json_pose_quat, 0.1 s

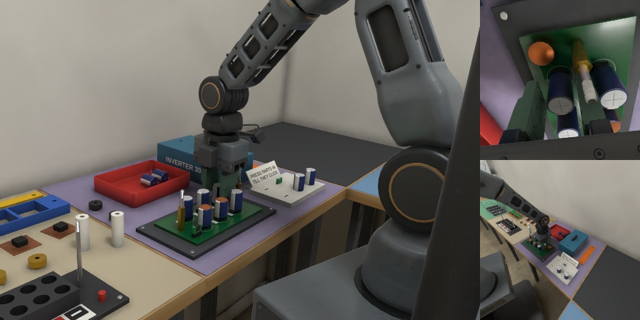R 445 78 51, 0 -1 -100, -96 -29 0, 34. Base. Camera -208 537 378, 75 -58 -32, -59 -80 7
{"arm": {"position": [0.445, 0.078, 0.051], "rotation": [0.001, 0.802, -0.597, 0.003], "gripper": 0.034}, "base": [0.000, 0.000, 0.000]}

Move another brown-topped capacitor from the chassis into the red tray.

{"arm": {"position": [0.444, 0.079, 0.069]}}
